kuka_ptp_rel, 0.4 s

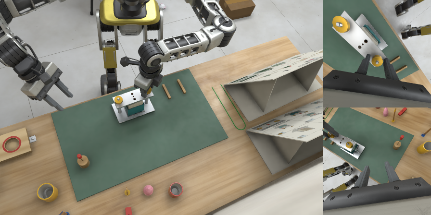R joints 93 58 -73 88 -74 82 -28, 525 -250 190, 27 45 -85, 86 -51 0, 44. L joints 94 16 -83 85 -87 99 -58, 460 26 119, 0 0 -100, -80 60 0, 38. Torso joints 324. Base. Camera 949 -64 959, -44 14 -89, 12 99 10

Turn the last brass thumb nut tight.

L: PTP_REL {A1 0.39, A2 0.26, A3 -0.57, A4 0.21, A5 0.48, A6 -0.76, A7 46.93}
